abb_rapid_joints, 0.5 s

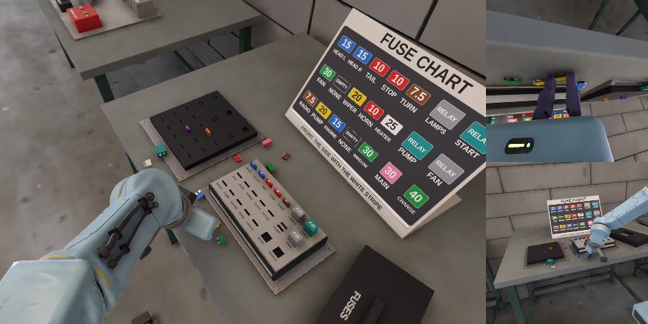R joints -69 14 -13 113 -28 38 34, 355 387 9, 38 19 -90, -44 90 0, 18. Torso joints 312. Base. Camera 253 67 585, 37 51 -78, 82 -57 2
MoveAbsJ [-68.9,13.7,-13.0,112.9,-27.7,38.3,34.1], vmax, fine, tool0;
g_MoveTo 17.6;
Set_torso [311.9];
Set_base [0.0,0.0,0.0];

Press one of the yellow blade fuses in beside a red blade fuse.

MoveAbsJ [-67.5,13.3,-10.7,103.8,-35.8,57.1,11.2], vmax, fine, tool0;
g_MoveTo 9.7;
Set_base [0.0,0.1,0.0];
